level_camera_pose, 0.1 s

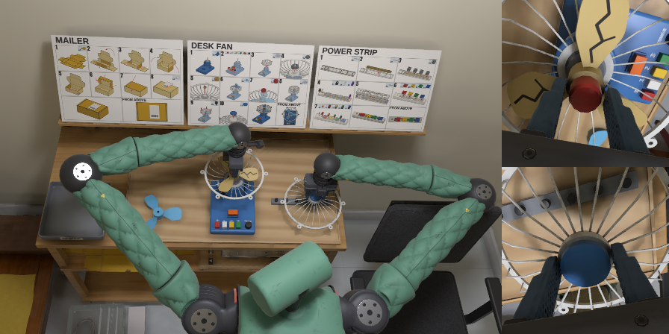R 354 1614 898, 0 100 0, 100 0 0, 49. L 53 1554 962, 0 100 0, 4 0 -100, 38. Camera 1762, 6 85 53, 100 -7 0
R589904475500600500600500500049 L513889491500600500504500400038

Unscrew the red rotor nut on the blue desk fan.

R588903475500600500600500500040 L513889491500600500459500409038
